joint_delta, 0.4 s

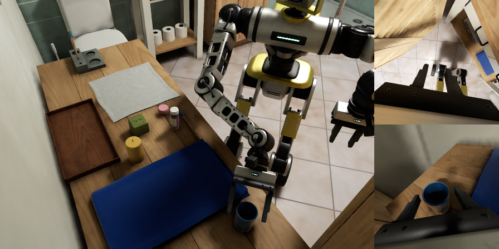R joints 63 2 -68 63 6 -58 -118, 679 28 64, 86 8 -50, 10 -100 1, 84. L joints 102 56 -90 112 -80 97 -123, 400 230 157, 0 0 -100, 0 -100 0, 40. Torso joints 294. Base. Camera 1062 15 794, -63 -27 -73, -38 92 -1

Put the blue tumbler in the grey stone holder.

R501489499467498524501500 B500500500
